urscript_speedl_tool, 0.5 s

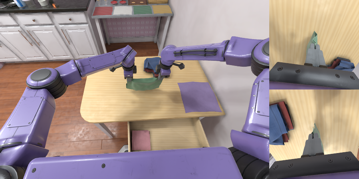R 170 573 448, 0 100 7, 4 7 -100, 2. L -36 572 437, 0 100 7, -5 -7 100, 3. Base. Head -3 58. Camera 1523, 0 85 53, 100 0 0

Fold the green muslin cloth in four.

speedl(in_tool([0.002, 0.017, 0.045, 0.13, 0.00, 0.00]), a=5) # right
rq_move(254) # right
speedl(in_tool([0.012, -0.016, 0.046, -0.15, 0.01, 0.00]), a=5) # left
rq_move(249) # left
set_base([0.000, 0.000, 0.000])
set_head([0.00, 0.00])
